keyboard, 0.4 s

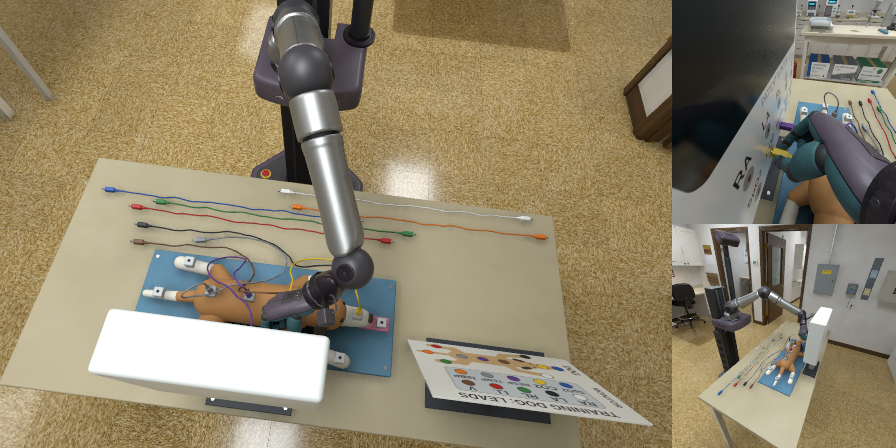R -69 870 151, -11 81 -57, -98 0 19, 0, tips 14 39 123, 16 60 126, 7 45 63, -10 43 56, -22 41 51. Base. Camera 1079, 5 90 44, 100 -5 0

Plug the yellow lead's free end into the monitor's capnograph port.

> d3 r1 s8
